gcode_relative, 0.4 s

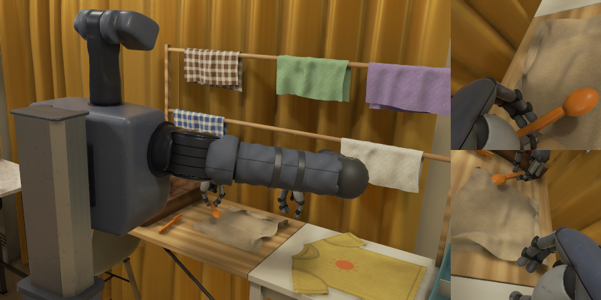R 528 -309 112, 0 0 -100, 45 89 0, 32, tips 15 23 124, 24 70 125, 6 70 125, -10 40 66, -21 39 59. L 571 -1 59, 0 1 -100, -68 73 1, 10, tips 16 -36 123, 24 -60 124, 6 -61 124, -10 -43 56, -22 -42 51. Base. Camera -715 -689 680, 86 43 -28, 46 -89 4

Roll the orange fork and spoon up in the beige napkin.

T1 G91 G1 X0.0 Y0.0 Z0.0 A0.0 B0.0 C0.0 S32.2
T2 G91 G1 X-27.4 Y-38.0 Z1.2 A-0.1 B0.1 C15.4 S0.0
T2 M100 (thumb) 1.0 0.0 0.0
T2 M100 (index) -0.9 1.5 0.1
